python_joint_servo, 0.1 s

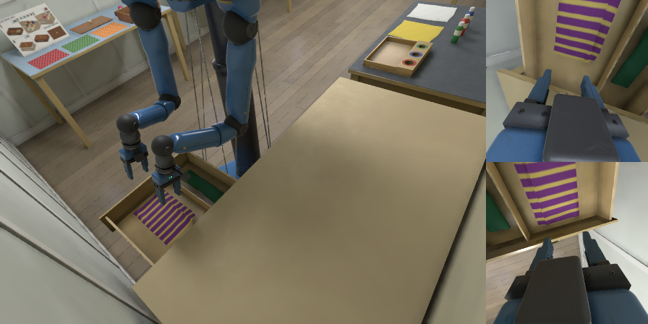R joints -18 3 114 -7 -103 -66, 481 -115 882, 27 -4 -96, 95 -14 27, 60. L joints -17 8 108 -2 -100 -82, 512 93 881, 27 -4 -96, -95 14 -28, 60. Torso joints 679. Base. Camera 823 732 1698, -52 -43 -74, -52 85 -13
right.servo_j([-0.311, 0.060, 1.989, -0.124, -1.797, -1.153])
right.gripper.move(0.060)
left.servo_j([-0.296, 0.140, 1.889, -0.040, -1.752, -1.438])
left.gripper.move(0.060)
torso.move(0.679)
base.move(0.000, 0.000, 0.000)

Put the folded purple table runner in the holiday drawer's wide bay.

finish()
